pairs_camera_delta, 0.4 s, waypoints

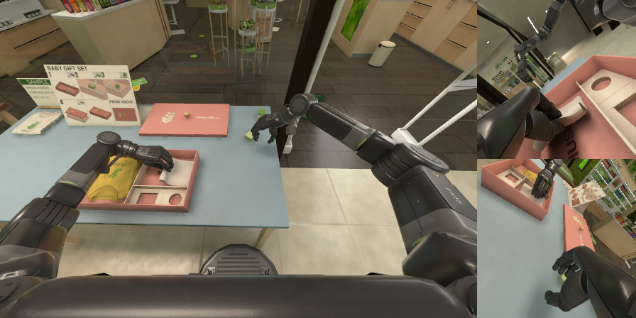R 106 -84 688, 0 55 83, -95 -27 17, 41, tips 14 19 125, 21 75 126, 4 75 126, -12 76 122, -28 77 109. L -300 42 679, 42 55 72, -91 20 37, 0, tips 13 -37 125, 21 -49 125, 4 -52 126, -12 -47 122, -28 -49 109. Base. Head 0 52. Camera 615, 0 -60 -80

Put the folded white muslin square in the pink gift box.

R: position x=+0 y=+0 z=+0 thumb thumb_x=+0 thumb_y=+0 thumb_z=+0 index index_x=+0 index_y=+0 index_z=+0 middle middle_x=+0 middle_y=+0 middle_z=+0 ring ring_x=+0 ring_y=-1 ring_z=+0 little little_x=+0 little_y=+0 little_z=+0 | L: position x=-20 y=+7 z=+9 rotation rx=-0.5 ry=-0.3 rz=-0.4 thumb thumb_x=+5 thumb_y=-35 thumb_z=-17 index index_x=-3 index_y=+18 index_z=-8 middle middle_x=+1 middle_y=+10 middle_z=-5 ring ring_x=+0 ring_y=+0 ring_z=+0 little little_x=+0 little_y=-1 little_z=+0 | base forward=+0 left=-1 turn_left=+0.0
